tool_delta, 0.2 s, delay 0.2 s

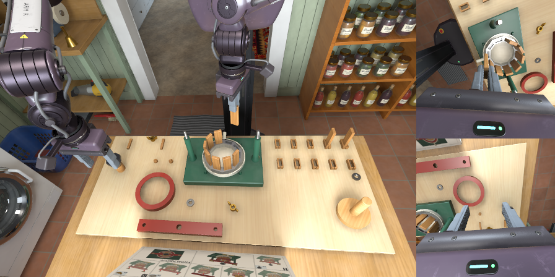R -338 485 312, 0 100 0, -99 0 11, 65. L 26 481 483, 1 100 0, -49 0 -87, 8. Base. Camera 728, -9 79 61, 99 11 0

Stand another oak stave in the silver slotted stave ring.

R500499499 L478513560499499487492 B500500500
